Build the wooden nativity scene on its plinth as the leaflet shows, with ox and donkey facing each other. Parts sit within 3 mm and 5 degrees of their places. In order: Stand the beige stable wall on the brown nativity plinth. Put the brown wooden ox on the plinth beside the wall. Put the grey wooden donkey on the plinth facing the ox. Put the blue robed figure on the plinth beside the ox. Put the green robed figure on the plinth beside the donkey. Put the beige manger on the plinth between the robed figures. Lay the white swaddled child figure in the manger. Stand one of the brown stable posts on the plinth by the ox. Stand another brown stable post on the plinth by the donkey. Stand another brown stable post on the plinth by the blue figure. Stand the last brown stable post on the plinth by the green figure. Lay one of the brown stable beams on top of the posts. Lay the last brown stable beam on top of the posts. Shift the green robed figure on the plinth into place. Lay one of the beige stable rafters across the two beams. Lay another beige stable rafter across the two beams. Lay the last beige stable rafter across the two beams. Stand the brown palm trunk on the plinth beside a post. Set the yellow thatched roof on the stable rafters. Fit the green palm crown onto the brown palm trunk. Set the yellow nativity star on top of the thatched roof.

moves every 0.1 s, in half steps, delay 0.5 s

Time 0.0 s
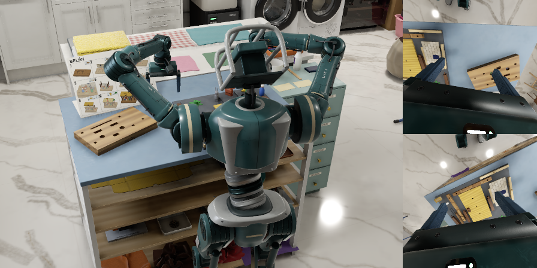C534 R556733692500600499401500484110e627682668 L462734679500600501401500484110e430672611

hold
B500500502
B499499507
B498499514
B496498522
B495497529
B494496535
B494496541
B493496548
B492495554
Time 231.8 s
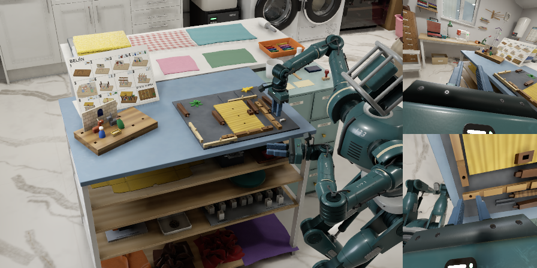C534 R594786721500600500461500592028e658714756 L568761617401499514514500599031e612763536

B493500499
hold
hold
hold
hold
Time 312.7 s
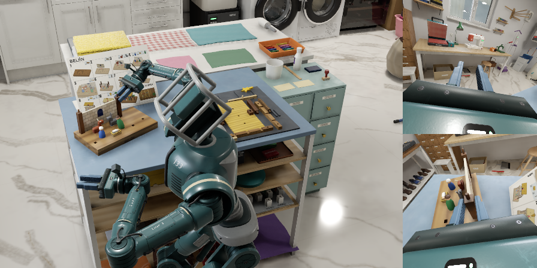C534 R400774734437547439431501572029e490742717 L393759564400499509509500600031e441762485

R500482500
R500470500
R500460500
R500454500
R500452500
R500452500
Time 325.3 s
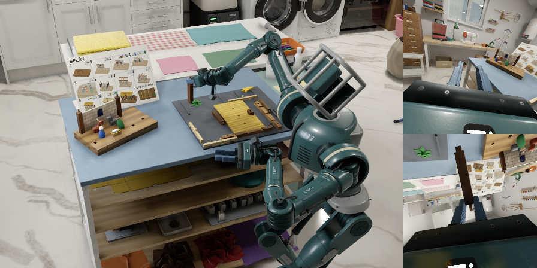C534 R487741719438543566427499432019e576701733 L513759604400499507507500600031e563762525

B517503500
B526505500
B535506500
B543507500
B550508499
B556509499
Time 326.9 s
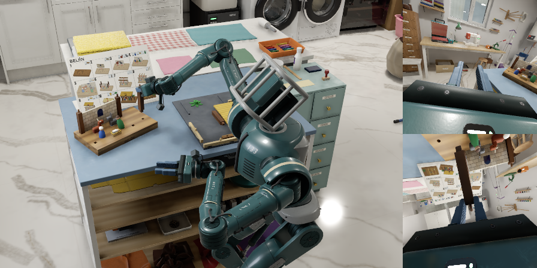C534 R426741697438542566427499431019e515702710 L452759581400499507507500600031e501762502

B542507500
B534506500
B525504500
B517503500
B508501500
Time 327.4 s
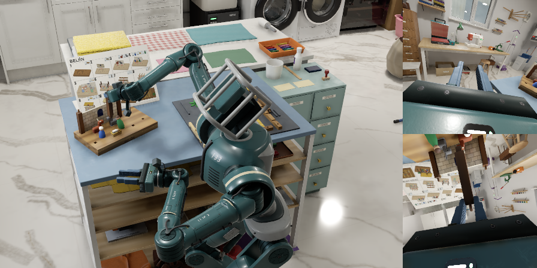C534 R398741686438542566427500432019e489702700 L423759571400500507507500600031e476762493

hold
hold
hold
hold
hold
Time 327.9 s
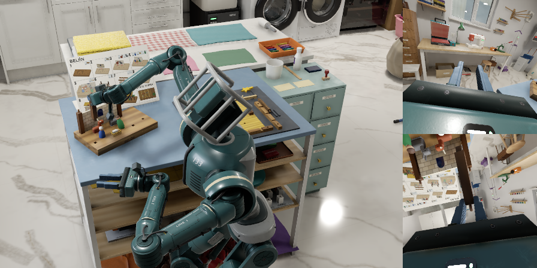C534 R384741681438542566427500432019e473702694 L409759565400500507507500600031e459762487

hold
R500510498
R498522499
R493540497
R491554496
R491562496
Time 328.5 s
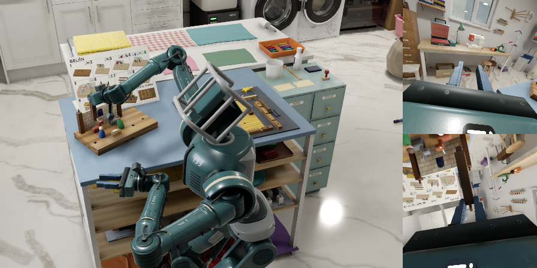C534 R384741681438542566427499432019e473702694 L409759565400499507507500600031e459762487

R493566496
R493562496500498498500
R493556496
R495546497
R498534499
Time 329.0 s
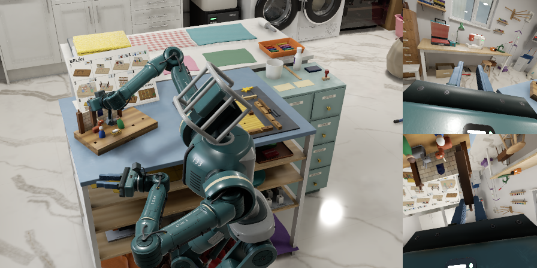C534 R382751680438542566427500432019e467704693 L409759565400499507507500600031e459762487

R500520500e490512502
R502512500
hold
hold
hold
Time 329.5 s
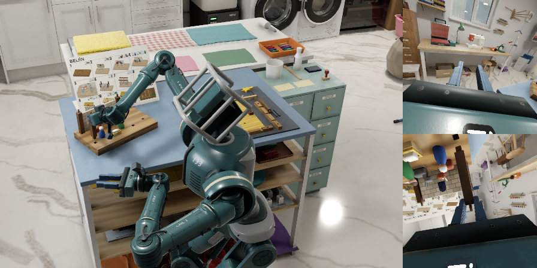C534 R381765679438543566427500431019e461706691 L409759565400500507507500600031e459762487

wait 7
R500500502498502500500
R500502502498502499500
R500504502
R500508502
R500510500
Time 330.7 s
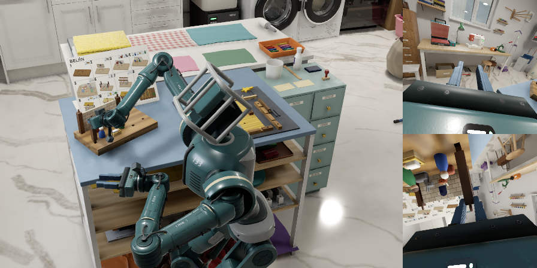C534 R381768679438543566427500431019e460708692 L409759565400499507507500600031e459762487

R500512500
R500510500
R500510500
R500510500
R500510500
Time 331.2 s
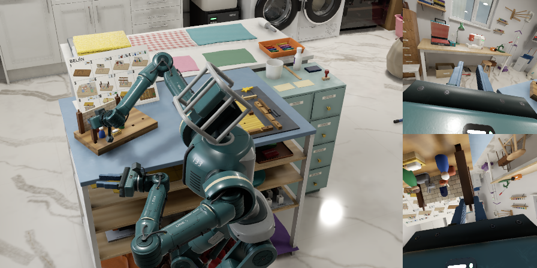C534 R381769680439544566427500432019e459708692 L409759565400499507507500600031e459762487

R500506500
hold
R500502500
hold
hold
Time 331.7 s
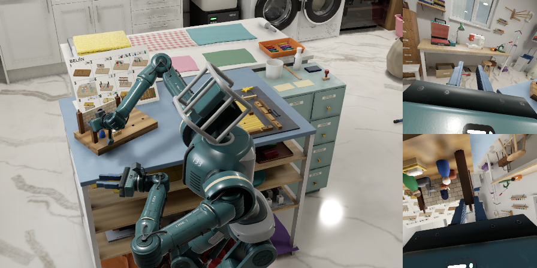C534 R381772680439544566427500432019e458709691 L409759565400499507507500600031e459762487

R500502500500500500510
R500502500500500500509
hold
hold
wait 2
R498492500
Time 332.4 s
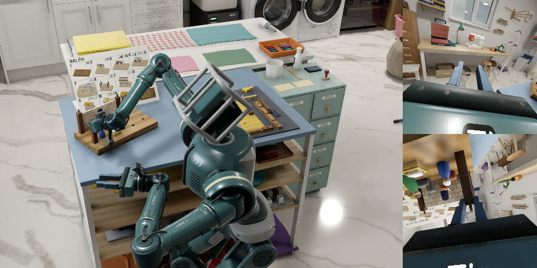C534 R381773680439544566427500432023e458709691 L409759565400499507507500600031e459762487

R500482500
R500468500
R500458500
R500452500
R502448500
R502448501
R503452503498502499500e521494510
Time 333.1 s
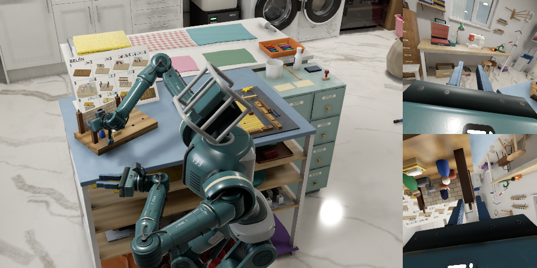C534 R381771680439544566427500432028e459709691 L409759565400499507507500600031e459762487

R511472514493502496500
R523494530489504490500
R539522546484506483500
R553546560477508479500
R560560566472510478500
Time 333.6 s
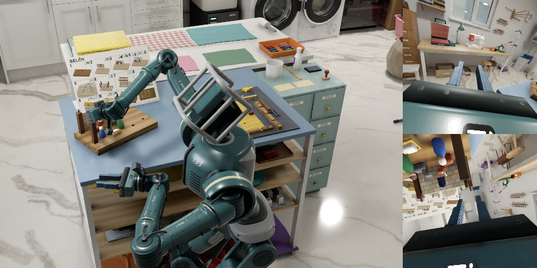C534 R381757680439544566427500432028e466704693 L409759565400499507507500600031e459762487

R564564565470510478500
R566558556472510478500
R565552549474508477500e556558538
R572548543472508478500e571506514
R584548544470510476500e582478499
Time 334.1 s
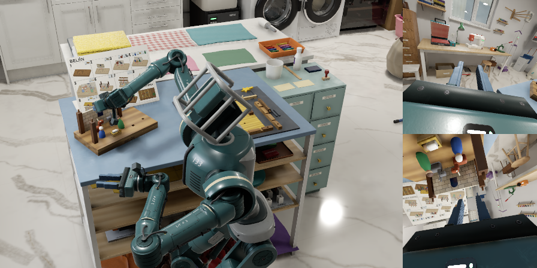C534 R389759689447559561424500435028e475711703 L409759565400499508508500600031e459762487

R593546546465512475500e587476494
R595544546464512476500
R595538546461512474500
R596532543457512473500
R598526541452514472500
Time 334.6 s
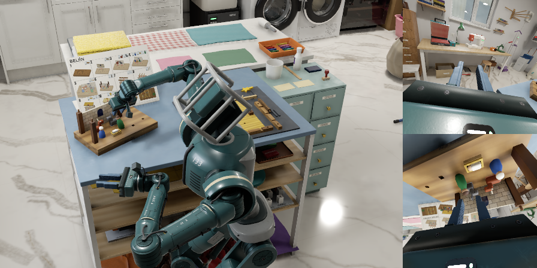C534 R410776705468585543419499442028e496725716 L409759565400499508508500600031e459762487

R600516541450514472500
R595506539449512473500
R589496537449512473500
R573492530456512477500
R550492521470508484500
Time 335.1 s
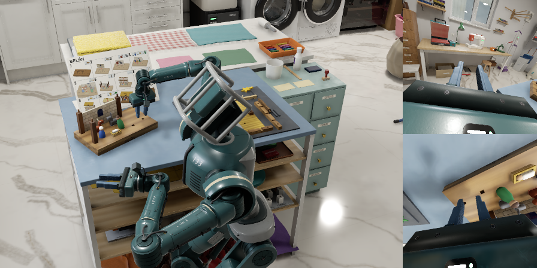C534 R436786717493599509413499451028e515723713 L409759565400499508508500600031e459762487

R529494512484504491500
hold
hold
hold
R500500500500500498500 B496499500
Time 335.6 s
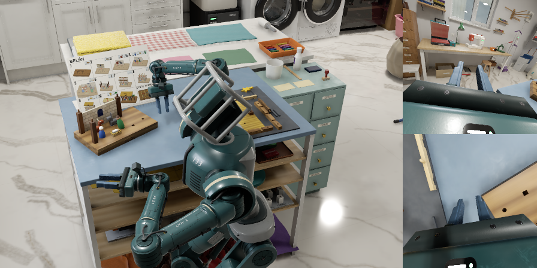C534 R457787726512594467408499462028e519725714 L409759565400499508508500600031e459762487

B486498500
B474497499
B462495499
B451493499
B444492499
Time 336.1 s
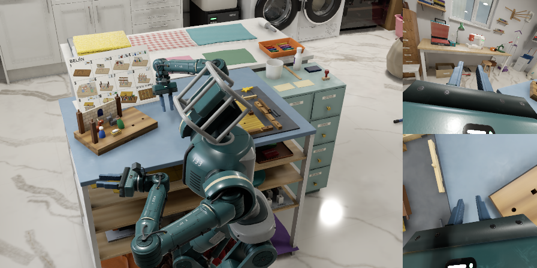C534 R461786728515591460407499463028e518726714 L409759565400499507507500600031e459762487

B440492499
B439492499
B440492498
B445492498
B452493499
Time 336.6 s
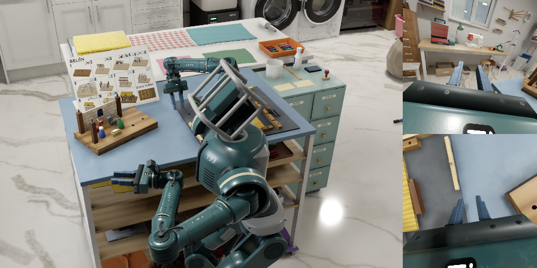C534 R476786733516590460407500464028e534726719 L424760571400500508508500600031e474762492

B462495500
B473496500
B486498499
hold
hold
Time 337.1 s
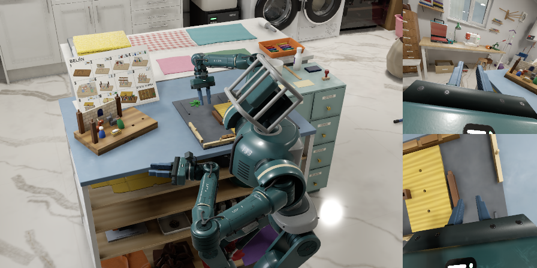C534 R509786744515590460407500464028e566726730 L456759582400499508508500600031e505762503

hold
hold
hold
hold
R496506501
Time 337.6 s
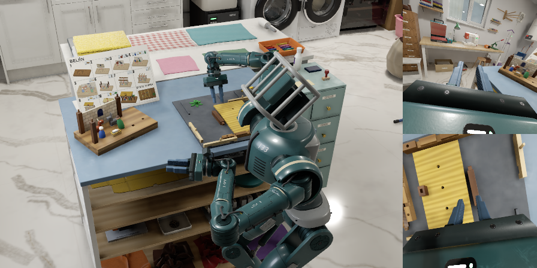C534 R521786748515590460407500464028e578726734 L468759587400499508508500600031e517762507

R492512502
R489520505
R487526505
R488522503502498500500
R490516502
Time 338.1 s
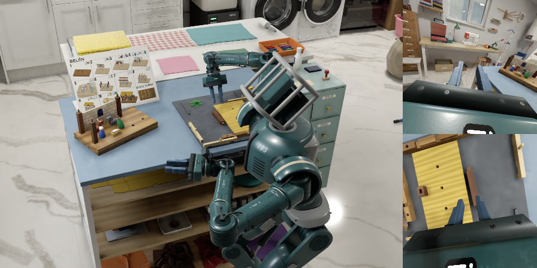C534 R521786748515590460407500464028e578726734 L468759586400499508508500600031e516762507

hold
hold
hold
R500500500
hold
